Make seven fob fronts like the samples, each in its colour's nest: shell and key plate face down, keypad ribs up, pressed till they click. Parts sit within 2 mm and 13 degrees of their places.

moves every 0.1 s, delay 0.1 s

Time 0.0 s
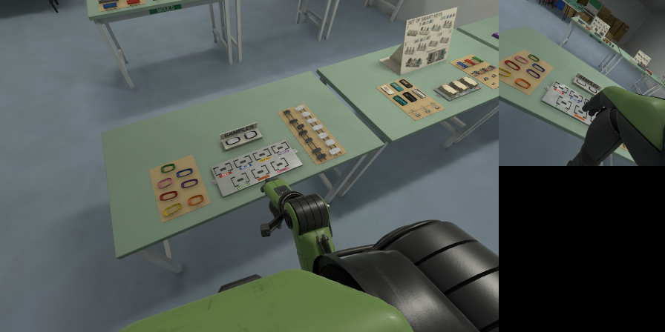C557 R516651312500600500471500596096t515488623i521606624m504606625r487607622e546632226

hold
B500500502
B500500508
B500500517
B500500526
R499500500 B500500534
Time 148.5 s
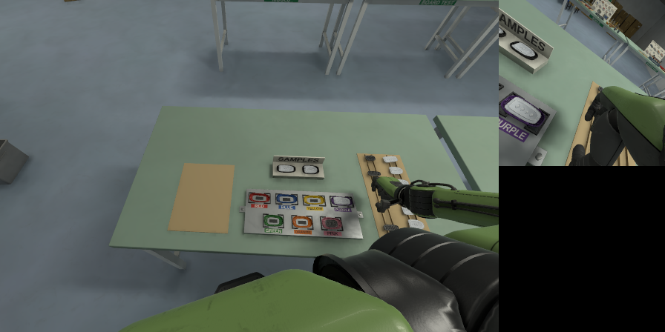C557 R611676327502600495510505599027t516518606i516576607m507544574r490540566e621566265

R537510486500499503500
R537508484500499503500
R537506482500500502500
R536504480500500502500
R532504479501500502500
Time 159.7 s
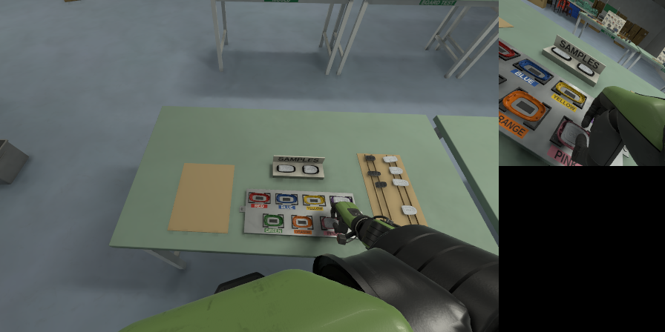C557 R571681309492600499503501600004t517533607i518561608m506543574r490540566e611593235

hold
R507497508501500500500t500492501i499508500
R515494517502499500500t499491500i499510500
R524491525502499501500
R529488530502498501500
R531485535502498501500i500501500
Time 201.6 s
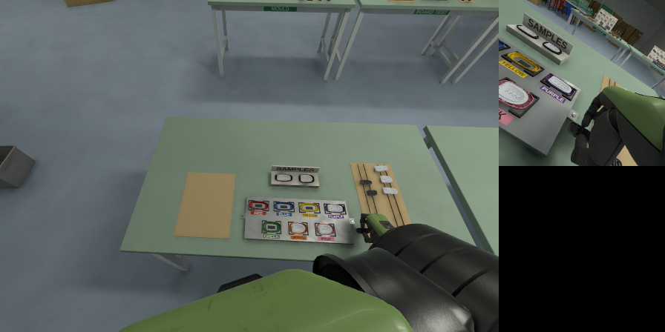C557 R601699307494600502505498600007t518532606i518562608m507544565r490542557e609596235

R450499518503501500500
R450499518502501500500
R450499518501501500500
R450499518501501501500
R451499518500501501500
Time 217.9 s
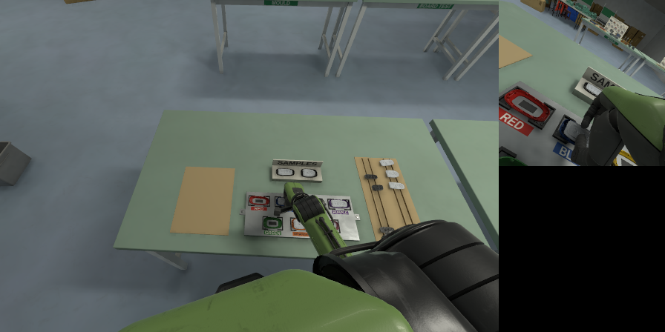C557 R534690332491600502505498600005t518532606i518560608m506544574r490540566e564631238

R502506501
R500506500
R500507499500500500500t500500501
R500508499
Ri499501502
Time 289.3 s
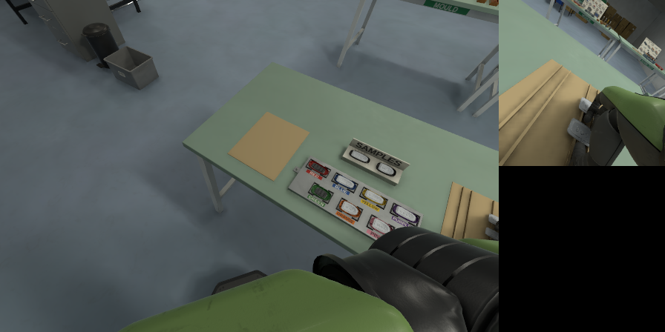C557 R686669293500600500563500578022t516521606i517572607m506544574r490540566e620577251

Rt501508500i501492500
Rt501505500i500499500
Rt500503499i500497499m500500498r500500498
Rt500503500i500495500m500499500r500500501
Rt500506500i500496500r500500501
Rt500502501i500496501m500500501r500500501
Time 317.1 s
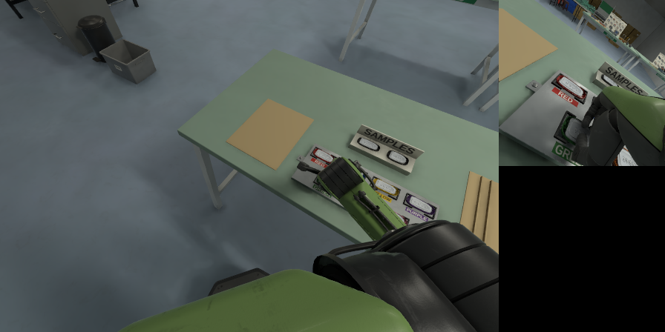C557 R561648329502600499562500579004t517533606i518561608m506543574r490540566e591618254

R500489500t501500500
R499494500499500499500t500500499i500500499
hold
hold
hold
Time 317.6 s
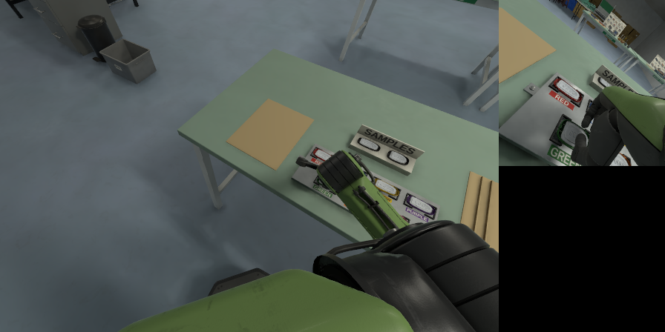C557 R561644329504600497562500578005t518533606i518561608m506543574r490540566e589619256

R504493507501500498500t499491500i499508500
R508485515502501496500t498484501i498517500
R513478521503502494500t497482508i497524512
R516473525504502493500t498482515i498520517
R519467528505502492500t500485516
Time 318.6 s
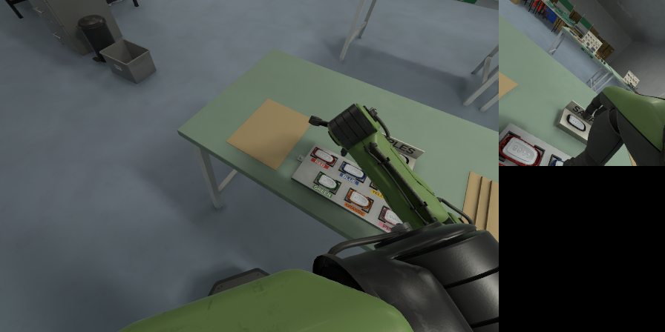C557 R575621349522597507565479573049t516503624i515591626m506543574r490540566e594610276

R505491505t499500500
hold
hold
hold
hold
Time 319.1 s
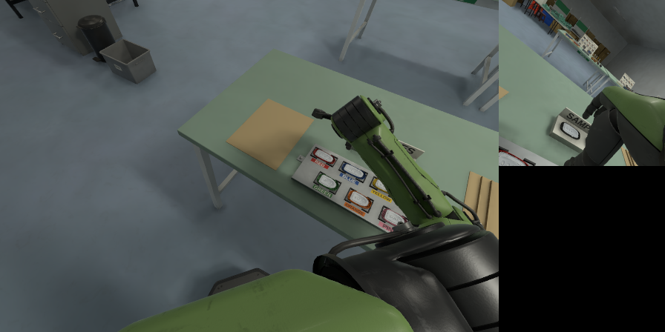C557 R577618351524597509565477572049t515503624i515591626m506543574r490540566e595608279

hold
hold
hold
hold
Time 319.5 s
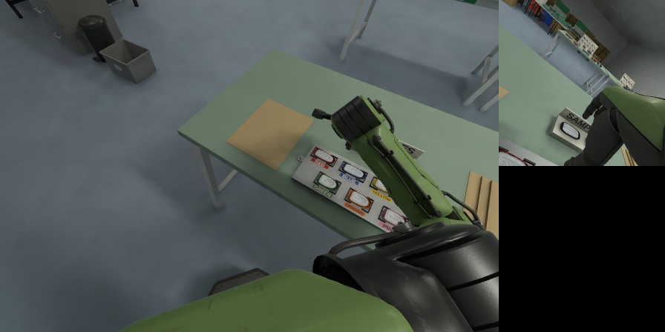C557 R577618351524597509565477572049t515503624i515591626m506543574r490540566e595608279

hold
hold
hold
hold
hold
hold
R500500500
done
